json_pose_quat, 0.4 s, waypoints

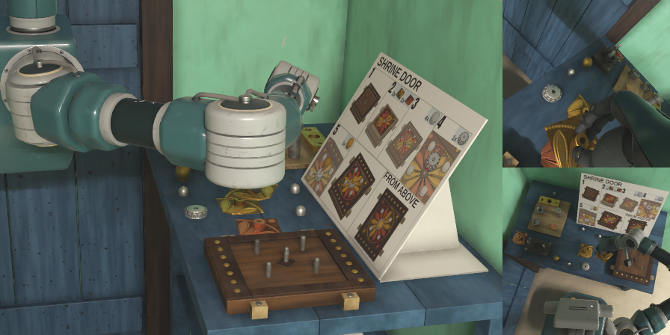R 404 -42 94, 1 0 -100, -15 99 0, 13, tips 16 33 124, 24 62 125, 5 60 125, -10 43 56, -22 42 51. Base. Camera 37 -1331 653, 25 89 -37, 97 -26 3
{"arm": {"position": [0.404, -0.042, 0.094], "rotation": [0.006, -0.075, 0.997, -0.001], "gripper": 0.013, "thumb": [0.016, 0.033, 0.124], "index": [0.024, 0.062, 0.125], "middle": [0.005, 0.060, 0.125], "ring": [-0.010, 0.043, 0.056], "little": [-0.022, 0.042, 0.051]}, "base": [0.000, 0.000, 0.000]}

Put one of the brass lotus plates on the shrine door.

{"arm": {"position": [0.384, -0.150, 0.091], "rotation": [0.003, -0.259, 0.966, -0.003], "gripper": 0.000, "thumb": [0.017, 0.049, 0.118], "index": [0.023, 0.054, 0.123], "middle": [0.005, 0.051, 0.121]}}
